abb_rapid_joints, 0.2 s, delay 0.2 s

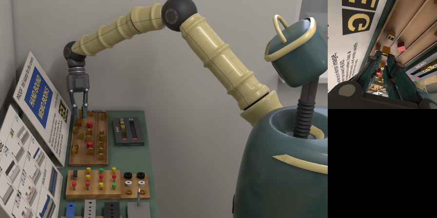R joints 135 17 -12 75 16 -79 37, 800 -420 79, -22 42 -88, -89 -45 1, 16. Torso joints 443. Base. Camera 214 1326 997, 14 -89 -43, -98 -18 5
MoveAbsJ [134.5,16.8,-12.1,74.9,16.2,-78.9,37.5], vmax, fine, tool0;
g_MoveTo 16.0;
Set_torso [442.9];
Set_base [0.0,0.0,0.0];

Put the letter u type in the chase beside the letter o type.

MoveAbsJ [141.1,14.7,-16.7,86.5,15.7,-77.0,39.7], vmax, fine, tool0;
g_MoveTo 0.2;
